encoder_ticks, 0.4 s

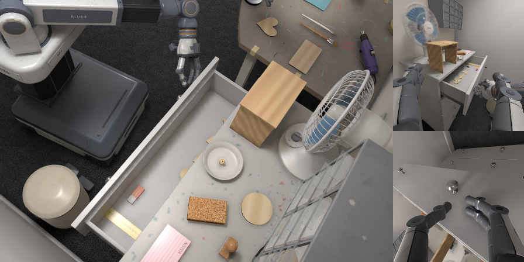R joints -38 80 105 -51 -89 -33, 554 -14 103, 40 -67 -62, 38 74 -56, 24, tips 0 -21 146, 12 20 147, -12 19 146. L joints 30 91 159 84 -103 0, 624 230 333, 30 -95 -10, -95 -30 0, 126, tips 0 75 145, 12 -74 147, -12 -74 147. Torso joints 565. Camera 733 -658 1195, -6 40 -91, 90 41 12
1614,2954,105,1469,1032,1675,24,0,-21,146,12,20,147,-12,19,146,2391,3080,159,3008,879,2043,126,0,75,145,12,-74,147,-12,-74,147,565

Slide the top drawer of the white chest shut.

1694,2968,172,1455,1089,1617,25,0,-22,146,12,20,147,-12,22,147,2391,3080,159,3008,879,2043,126,0,75,145,12,-74,147,-12,-74,147,565
